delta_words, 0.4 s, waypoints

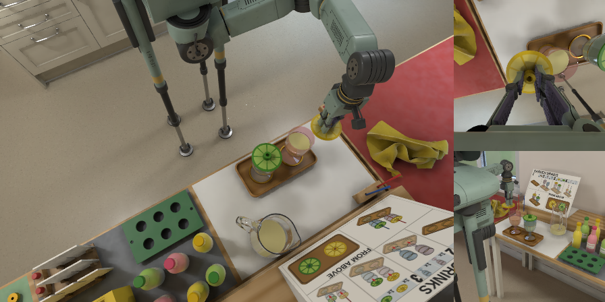R 292 685 362, 1 100 0, -97 1 -25, 20. Base. Camera 905, -1 93 37, 100 1 0

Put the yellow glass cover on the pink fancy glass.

R left 62 up 5 near 20 tipaway 0 close 8 B500500500
